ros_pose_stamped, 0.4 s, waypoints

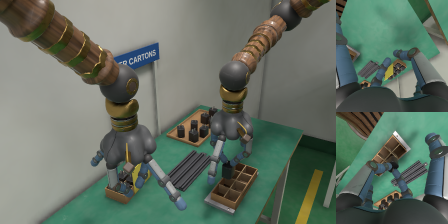R 343 70 141, -1 0 -100, 96 28 -1, 8, tips 0 -14 178, 116 0 176, 0 14 178, -116 0 177. L 370 399 199, 0 -2 -100, -30 95 -2, 16, tips 0 18 179, 146 0 158, 0 -17 179, -146 0 157. Camera -131 642 682, 73 -52 -45, -60 -80 -4
right_pose: {position: {x: 0.3428, y: 0.0696, z: 0.1414}, orientation: {x: -0.600, y: -0.800, z: 0.002, w: 0.002}}
right_gripper: {position: 0.0083}
right_thumb: {thumb_x: 0.0000, thumb_y: -0.0141, thumb_z: 0.1778}
right_index: {index_x: 0.1161, index_y: 0.0000, index_z: 0.1763}
right_middle: {middle_x: 0.0001, middle_y: 0.0138, middle_z: 0.1783}
right_ring: {ring_x: -0.1159, ring_y: 0.0000, ring_z: 0.1771}
left_pose: {position: {x: 0.3698, y: 0.3994, z: 0.1992}, orientation: {x: 0.150, y: -0.989, z: 0.008, w: 0.001}}
left_gripper: {position: 0.0159}
left_thumb: {thumb_x: 0.0000, thumb_y: 0.0181, thumb_z: 0.1787}
left_index: {index_x: 0.1459, index_y: 0.0000, index_z: 0.1576}
left_middle: {middle_x: -0.0001, middle_y: -0.0174, middle_z: 0.1791}
left_ring: {ring_x: -0.1458, ring_y: 0.0000, ring_z: 0.1574}

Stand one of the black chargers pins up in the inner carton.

right_pose: {position: {x: 0.2972, y: 0.0959, z: 0.1132}, orientation: {x: -0.592, y: -0.806, z: 0.003, w: 0.005}}
right_gripper: {position: 0.0000}
right_thumb: {thumb_x: 0.0000, thumb_y: -0.0018, thumb_z: 0.1707}
right_index: {index_x: 0.1161, index_y: 0.0000, index_z: 0.1762}
right_middle: {middle_x: 0.0001, middle_y: -0.0049, middle_z: 0.1668}
right_ring: {ring_x: -0.1165, ring_y: 0.0000, ring_z: 0.1768}
left_pose: {position: {x: 0.3699, y: 0.3992, z: 0.1991}, orientation: {x: 0.157, y: -0.988, z: 0.005, w: 0.000}}
left_gripper: {position: 0.0163}
left_thumb: {thumb_x: 0.0000, thumb_y: 0.0186, thumb_z: 0.1784}
left_index: {index_x: 0.1453, index_y: 0.0000, index_z: 0.1577}
left_middle: {middle_x: -0.0001, middle_y: -0.0180, middle_z: 0.1783}
left_ring: {ring_x: -0.1452, ring_y: 0.0000, ring_z: 0.1581}
